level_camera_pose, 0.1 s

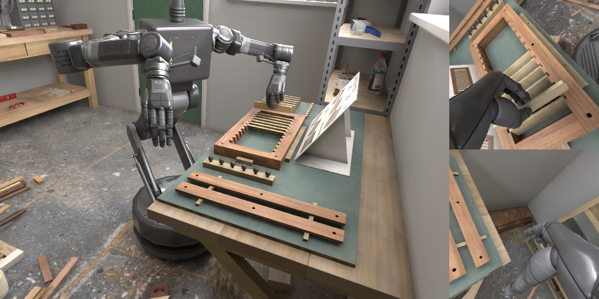R -139 346 735, 0 100 0, 20 0 -98, 96, tips 15 -12 123, 21 106 124, 4 106 125, -13 107 122, -28 104 102. L 235 446 1282, 14 96 25, 40 -29 87, 0, tips 15 -39 123, 23 -54 125, 6 -54 125, -10 -41 57, -21 -41 52. Base. Camera 1333, 2 47 88, 100 -5 0
R465587434500600500520500402096t500500500i500500500m500500500r500500500l500500500 L559612570514596525540471587000t500500500i500500500m500500500r500500500l500500500 B500500500

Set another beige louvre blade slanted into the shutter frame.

L554611556519593531539464585000t507460476i495522489m498521487r499500500l500499499
